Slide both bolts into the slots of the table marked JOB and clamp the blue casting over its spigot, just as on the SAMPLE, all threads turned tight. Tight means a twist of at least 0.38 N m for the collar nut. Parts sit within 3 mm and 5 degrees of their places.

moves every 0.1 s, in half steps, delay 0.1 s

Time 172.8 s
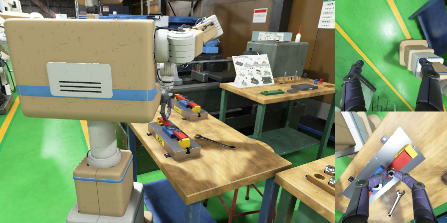C521 R498604512499600501540500592011t500486645i500514646e542502508 L348574538500600500599500490126t500575646i500426647e313494500

hold
R501500498499508498500
R499500498497522497500
R499500496498558499500
R501500496500594500500
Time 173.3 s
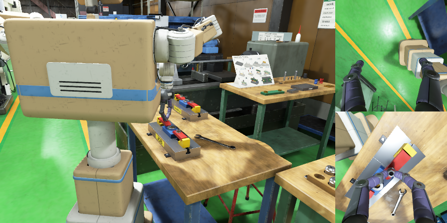C521 R498604512500600500549500587011t500486645i500514646e541502509 L348574537500600500599500490126t500575646i500426647e313494500

R501500498500616500500
R501500498500620500500i500478490e498506501
R501500498500622500500
R501500498500622500500
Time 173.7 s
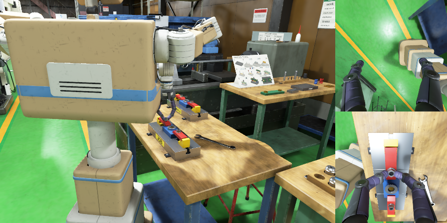C521 R498604512501600500596499527011t500486645i500514646e542504509 L348574537500600500599500490126t500575646i500426647e313494500

R501500498501622502500
R501498498501620502500
R501498498500618500500e504506501
R501500498500618500500
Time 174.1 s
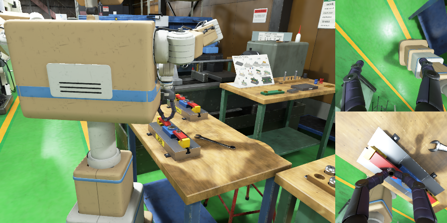C521 R498604512500600500584500445011t500486645i500514646e543506508 L348574538500600500599500490126t500575646i500426647e313494500

R501500498500618500500
R501498498500616500500e502506499
R501498498500618500500
R501498498500620500500
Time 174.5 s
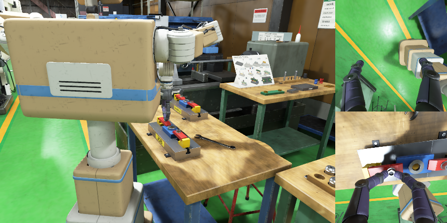C521 R497604512500600500516500401011t500486645i500514646e543507508 L348574537500600500599500490126t500575646i500426647e313494500

R501500498500618500500
R501500498500618500500e500504500
R501498498502620499500
R503498497502618499500
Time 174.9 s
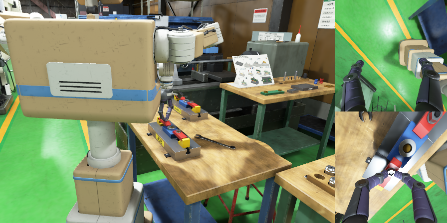C521 R497604512500600500437500422011t500486645i500514646e544509508 L348574538500600500599500490126t500575646i500426647e313494500

R501500498500618500500
R501500498500620500500
R501498496500620500500e500508500
R503498495500620500500e500498500
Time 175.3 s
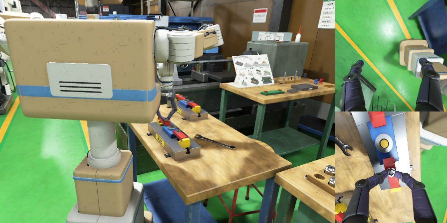C521 R497604512500600500400500495011t500486645i500514646e544511508 L348574538500600500599500490126t500575646i500426647e313494500

R501498496500618500500e499486502
R501500498500620500500e499488502
R501500498500618500500
R501498496500610500500
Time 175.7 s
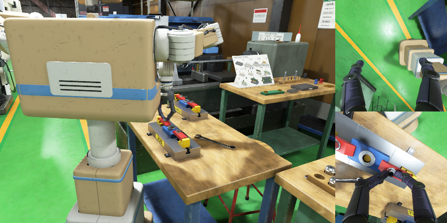C521 R497604512500600500429500571011t500486645i500514646e544509508 L348574537500600500599500490126t500575646i500426647e313493500

R501498496500572500500
R501498498500532500500
hold
hold
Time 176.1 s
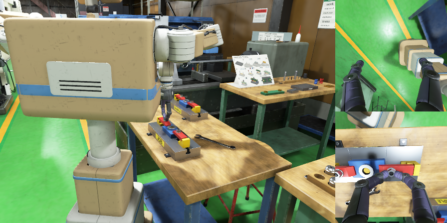C521 R497604512500600500465500594011t500486645i500514646e544511508 L348574538500600500599500490126t500575646i500426647e313493500

hold
hold
R503500497
R504500499
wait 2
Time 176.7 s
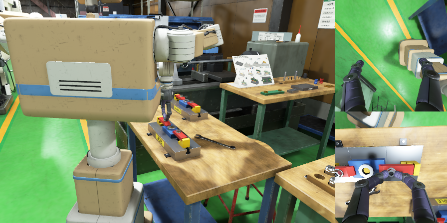C521 R498604512500600500465500594011t500486645i500514646e544511508 L348574538500600500599500490126t500575646i500426647e313493500

hold
R501496498500498500500t500508497i500489496
R501494498500496500500t500501500i500499500
R501494498500492500500t500498500i500502500
R501492498500484500500t500496500i500504500
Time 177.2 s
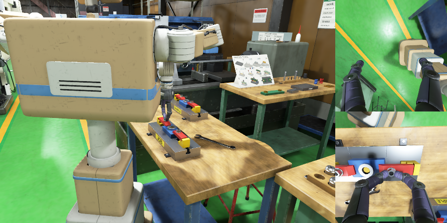C521 R498604512500600500464500593013t500486646i500515646e544510508 L348574538500600500599500490126t500575646i500426647e313493500

R501494498500446500500e500490500
R501496498500406500500
R501498498500382500500t500498500
R501496498500378500500i500501500e496488501
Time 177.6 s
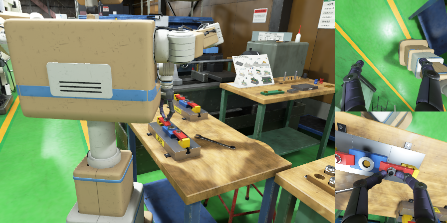C521 R498603512501600500433500575020t500482646i500518646e544509508 L348574537500600500599500490126t500575646i500426647e313494500

R501498498500376500500t500498500i500501500
R501498498500376500500
R501498498500378500500i500501500
R503498497500378500500e500488500
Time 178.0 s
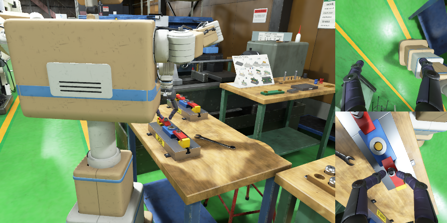C521 R498603512500600500400500498023t500480646i500519646e544507508 L348574538500600500599500490126t500575646i500426647e313494500

R501498498500380500500
R501498498500376500500
R501498498500376500500
R501498498500378500500e498490501
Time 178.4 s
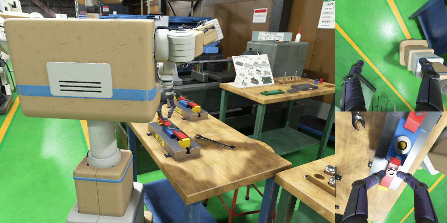C521 R498603512500600500437500422024t500479646i500520646e543506508 L348574537500600500599500490126t500575646i500426647e313494500

R501498498500376500500
R501498498500378500500
R501498498500376500500
R501498498500378500500e496490501
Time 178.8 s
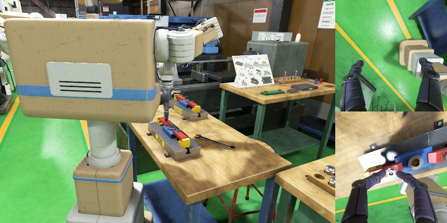C521 R498603512500600500518500402024t500479646i500520646e543504508 L348574538500600500599500490126t500575646i500426647e313494500

R501498498500376500500
R501498498500378500500
R501498498500380500500e496490501
R501498498501376502500
